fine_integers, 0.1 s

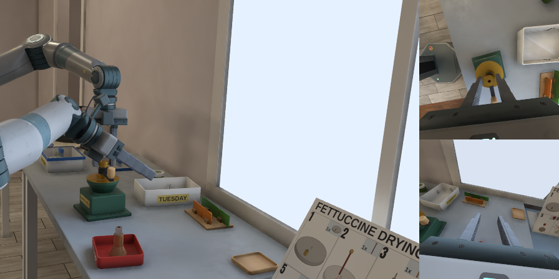R 686 -222 206, 79 20 -57, 25 -97 0, 50. L 619 61 160, 0 0 -100, 99 12 0, 40. Base. Camera 437 -1352 514, 34 92 -18, 94 -33 7
68566,-22233,20573,-26684,-3322,-13909,5002,61926,6149,15977,-20874,-23456,49,3990,0,0,0

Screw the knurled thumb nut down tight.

68556,-22244,20576,-26683,-3322,-13909,5002,61944,6073,15986,-20956,-23365,48,0,13,3,-1
